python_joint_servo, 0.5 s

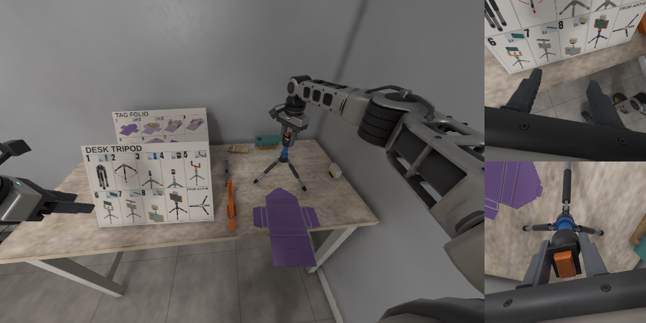R joints 88 29 -94 37 93 -85 -103, 607 -329 970, 0 0 -100, 93 37 0, 35. L joints 16 55 1 118 -108 90 -11, 433 305 1012, 40 -32 -86, -62 -78 0, 60. Torso joints 457. Base. Head -14 41. Camera 122 -20 1338, 73 -18 -66, -24 -97 0
right.servo_j([1.537, 0.507, -1.646, 0.650, 1.625, -1.489, -1.804])
right.gripper.move(0.035)
left.servo_j([0.274, 0.963, 0.010, 2.063, -1.885, 1.576, -0.183])
left.gripper.move(0.060)
torso.move(0.457)
base.move(0.000, 0.000, 0.000)
head.move(-0.244, 0.720)

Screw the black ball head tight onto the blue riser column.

right.servo_j([1.545, 0.502, -1.686, 0.643, 1.657, -1.473, -1.132])
right.gripper.move(0.029)
left.servo_j([0.281, 0.963, 0.007, 2.062, -1.884, 1.579, -0.181])
torso.move(0.456)
